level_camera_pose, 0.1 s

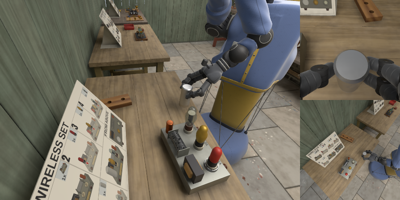R 180 446 622, -72 69 -6, -8 0 100, 44, tips 0 -33 176, 15 32 178, -15 34 178. Base. Camera 568, 0 63 78, 100 0 0
R545611405428569494492500600044t500500500i500500500m500500500 B500500500

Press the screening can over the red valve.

R545610405428569494492500600029t500531488i500475492m500474493
